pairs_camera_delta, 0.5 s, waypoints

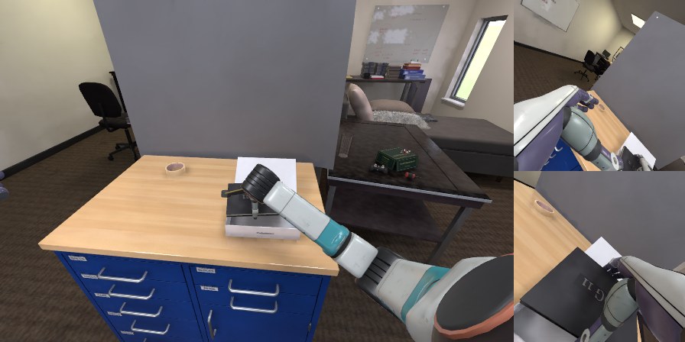R -8 89 716, 1 70 72, -3 -72 70, 93, tips 14 -23 118, 22 114 112, 4 114 116, -12 115 113, -28 108 94. L -343 12 277, 64 -15 75, 76 26 -60, 93, tips 15 10 122, 21 -103 119, 4 -105 123, -13 -106 119, -28 -101 98. Camera 541, 0 -86 -52

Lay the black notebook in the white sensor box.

R: position x=+28 y=+8 z=-1 rotation rx=-2.3 ry=+5.9 rz=+2.3 thumb thumb_x=-1 thumb_y=+23 thumb_z=+7 index index_x=-1 index_y=-18 index_z=+6 middle middle_x=+0 middle_y=-10 middle_z=+2 ring ring_x=+0 ring_y=-4 ring_z=+2 little little_x=+0 little_y=+0 little_z=+0 | L: position x=+0 y=+0 z=+1
